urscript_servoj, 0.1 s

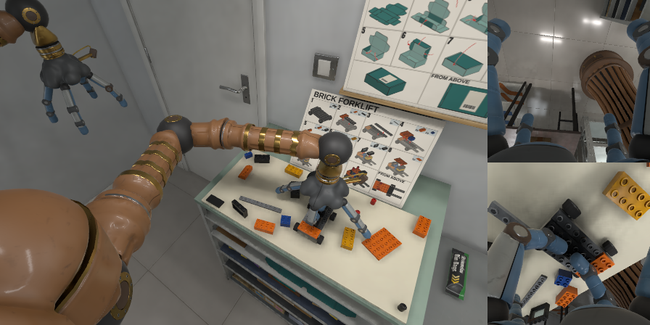R joints 14 78 93 113 102 92 -73, 289 -742 53, 1 0 -100, -60 80 0, 13, tips 0 -16 164, 146 0 158, 0 16 163, -146 0 157. L joints 3 104 -85 63 -80 101 -28, 745 -119 335, 0 0 -100, 0 -100 0, 195, tips 0 110 179, 110 0 179, 0 -110 179, -110 0 179. Torso joints 307. Base. Camera -73 -448 748, 69 -14 -71, -29 -95 -9
servoj([0.2378, 1.3669, 1.6182, 1.9716, 1.7862, 1.6121, -1.2819]) # right
rq_move(238) # right
set_thumb([0.000, -0.016, 0.164]) # right
set_index([0.146, 0.000, 0.158]) # right
set_middle([0.000, 0.016, 0.163]) # right
set_ring([-0.146, 0.000, 0.157]) # right
servoj([0.0498, 1.8158, -1.4811, 1.1080, -1.3909, 1.7570, -0.4846]) # left
rq_move(0) # left
set_thumb([0.000, 0.110, 0.179]) # left
set_index([0.110, 0.000, 0.179]) # left
set_middle([0.000, -0.110, 0.179]) # left
set_ring([-0.110, 0.000, 0.179]) # left
set_torso([0.307])
set_base([0.000, 0.000, 0.0000])

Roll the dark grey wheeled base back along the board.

servoj([0.2377, 1.3720, 1.6129, 1.9750, 1.7792, 1.6161, -1.2840]) # right
rq_move(230) # right
set_thumb([0.000, -0.019, 0.166]) # right
set_index([0.146, 0.000, 0.157]) # right
set_middle([0.000, 0.020, 0.166]) # right
servoj([0.0506, 1.8162, -1.4807, 1.1090, -1.3906, 1.7572, -0.4844]) # left
set_base([0.000, 0.000, -0.0003])
